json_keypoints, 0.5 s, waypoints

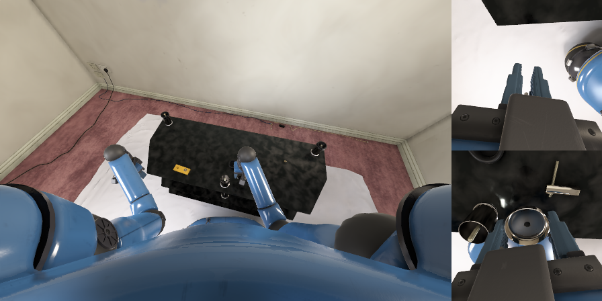R 417 -89 539, 0 0 -100, 1 -100 0, 59. L 410 450 563, 0 0 -100, -47 -88 0, 16. Base. Head 0 58. Camera 99 0 1318, 52 0 -85, 0 -100 0
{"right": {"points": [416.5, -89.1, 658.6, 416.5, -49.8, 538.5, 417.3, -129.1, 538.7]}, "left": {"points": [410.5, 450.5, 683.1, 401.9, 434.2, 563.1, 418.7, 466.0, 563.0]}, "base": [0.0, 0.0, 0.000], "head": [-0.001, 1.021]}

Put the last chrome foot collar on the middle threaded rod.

{"right": {"points": [440.8, -0.8, 673.6, 440.8, 34.2, 553.8, 441.4, -34.9, 553.5]}, "left": {"points": [410.5, 450.6, 683.0, 401.9, 434.2, 563.1, 418.7, 466.1, 562.9]}, "base": [-0.1, 0.2, 0.000], "head": [0.001, 1.021]}
